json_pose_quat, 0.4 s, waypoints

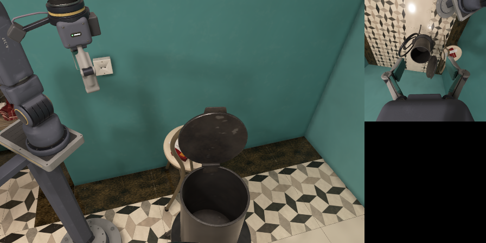R 377 3 1323, 5 -1 -100, -83 55 -5, 91. Camera 791 -325 1652, -36 64 -68, 87 49 0
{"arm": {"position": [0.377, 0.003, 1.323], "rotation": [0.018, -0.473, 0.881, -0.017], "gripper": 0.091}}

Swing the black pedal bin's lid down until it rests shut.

{"arm": {"position": [0.410, 0.087, 1.276], "rotation": [0.103, -0.436, 0.894, 0.027], "gripper": 0.036}}
